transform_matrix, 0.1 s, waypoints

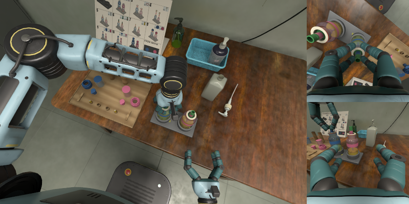R 324 -190 131, 94 33 -7, 33 -94 -1, 81, tips 18 -49 131, 19 49 131, -19 49 131, -19 -49 131. L 438 -12 173, 0 0 -100, -49 87 0, 9, tips 19 13 131, 19 -13 131, -19 -13 131, -19 13 131. Base. Camera 211 -41 711, 39 14 -91, 36 -93 1
right matrix: 0.069 0.332 0.941 0.324 0.018 -0.943 0.332 -0.190 0.997 -0.006 -0.071 0.131; gripper: 0.081; thumb: 0.018 -0.049 0.131; index: 0.019 0.049 0.131; middle: -0.019 0.049 0.131; ring: -0.019 -0.049 0.131
left matrix: -0.872 -0.490 0.001 0.438 -0.490 0.872 -0.005 -0.012 0.001 -0.005 -1.000 0.173; gripper: 0.009; thumb: 0.019 0.013 0.131; index: 0.019 -0.013 0.131; middle: -0.019 -0.013 0.131; ring: -0.019 0.013 0.131
base: 0.000 0.000 0.000

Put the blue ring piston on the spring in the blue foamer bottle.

right matrix: 0.073 0.337 0.939 0.324 0.018 -0.942 0.336 -0.189 0.997 -0.008 -0.075 0.131; ring: -0.019 -0.050 0.131
left matrix: -0.871 -0.491 0.007 0.438 -0.491 0.871 0.000 -0.013 -0.006 -0.004 -1.000 0.174; gripper: 0.010; thumb: 0.019 0.013 0.132; middle: -0.019 -0.003 0.127; ring: -0.019 0.003 0.127
base: 0.000 0.000 -0.001
